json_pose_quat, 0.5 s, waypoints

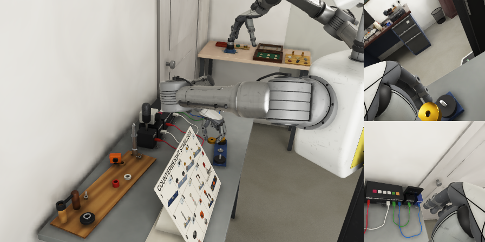R 650 -185 1324, 0 0 -100, 100 0 0, 104, tips 9 -10 133, 25 112 135, 7 113 135, -11 113 131. L 589 -3 931, 0 0 -100, 74 68 0, 31, tips 14 -25 134, 26 -72 135, 7 -72 135, -11 -46 60. Base. Camera -339 879 1703, 70 -53 -48, -59 -80 3
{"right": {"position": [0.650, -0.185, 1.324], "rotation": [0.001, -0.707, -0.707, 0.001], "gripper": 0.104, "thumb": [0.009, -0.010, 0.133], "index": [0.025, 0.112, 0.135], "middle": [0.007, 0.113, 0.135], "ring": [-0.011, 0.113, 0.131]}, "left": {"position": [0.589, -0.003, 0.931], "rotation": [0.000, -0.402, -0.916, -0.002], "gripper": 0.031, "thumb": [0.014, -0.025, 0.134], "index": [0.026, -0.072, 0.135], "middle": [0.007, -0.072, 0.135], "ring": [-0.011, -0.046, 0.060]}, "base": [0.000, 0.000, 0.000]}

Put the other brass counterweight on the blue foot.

{"left": {"position": [0.546, -0.020, 0.888], "rotation": [0.001, -0.486, -0.874, 0.001], "gripper": 0.016, "thumb": [0.015, -0.045, 0.130], "index": [0.025, -0.064, 0.133], "middle": [0.006, -0.063, 0.132], "ring": [-0.011, -0.046, 0.061]}}
